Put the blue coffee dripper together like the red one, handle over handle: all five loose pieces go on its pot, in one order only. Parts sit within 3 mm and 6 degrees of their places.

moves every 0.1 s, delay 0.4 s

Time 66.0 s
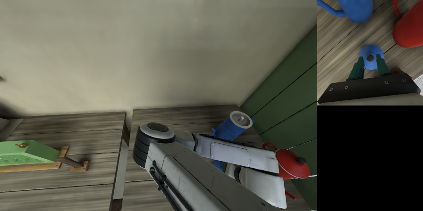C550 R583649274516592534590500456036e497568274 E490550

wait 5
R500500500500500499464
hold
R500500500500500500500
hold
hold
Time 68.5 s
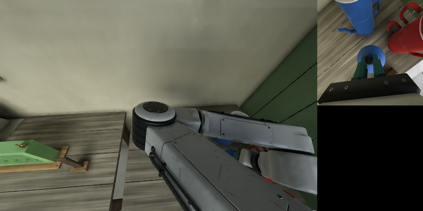C550 R586620280517592534590500457020e496555280 E490550

R519474546500499500500
R519486549
R518495545
R514500536501499499500
R509501523
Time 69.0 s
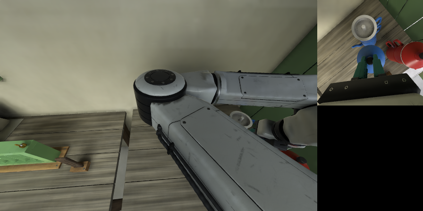C550 R592596296516592535591500458020e500539287 E490550

R504501510
hold
hold
hold
hold
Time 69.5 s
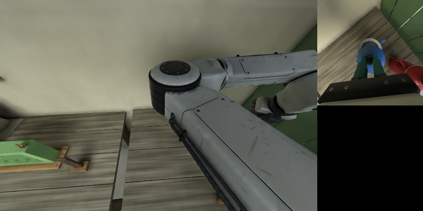C550 R599595315516592535591500460020e507537292 E490550

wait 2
R503501507
R505502514
R506504515
R505506512
R504508508
R502509504
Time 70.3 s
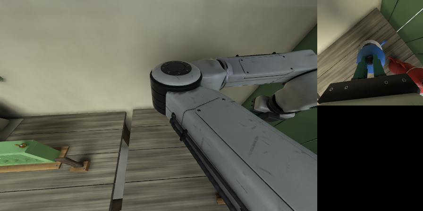C550 R600595317516592535591500460020e508537292 E490550

R501509501
R500508500
R500508500
R500507500
R500504499
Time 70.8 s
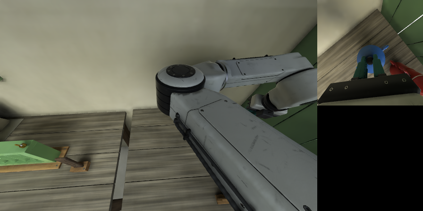C550 R602599322516592535591500460020e510539293 E490550

hold
hold
R500500500
hold
hold
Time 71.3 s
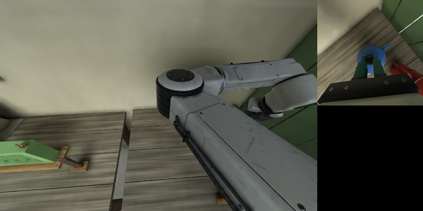C550 R602603322516592535591500460020e510542293 E490550

hold
R500500500500500500521
hold
hold
hold
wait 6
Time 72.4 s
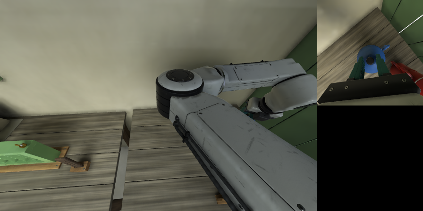C550 R602603322516592535591500460039e510542293 E490550

R500491499
R499481497
R497472494
R495467491
R494464487
R493466483
R494472484
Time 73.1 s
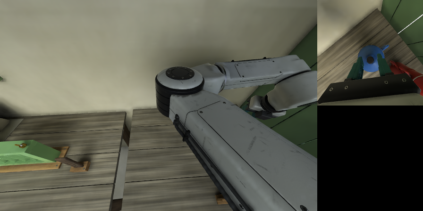C550 R602599321516592535591500460041e510540293 E490550

R495480488e496484498
R497489494
R499496498
hold
hold
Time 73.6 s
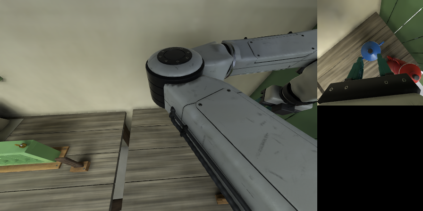C550 R599582314516592536591500460041e506530292 E490550

hold
hold
hold
hold
hold
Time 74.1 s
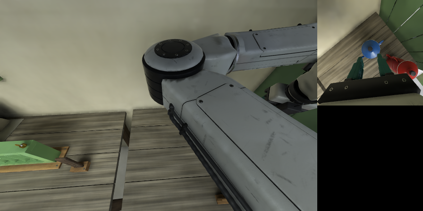C550 R598579312516592535591500460041e506528291 E490550

hold
hold
hold
hold
hold
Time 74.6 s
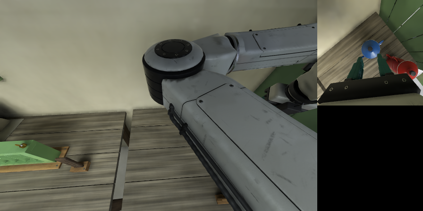C550 R598579312516592535591500460041e506528291 E490550

done
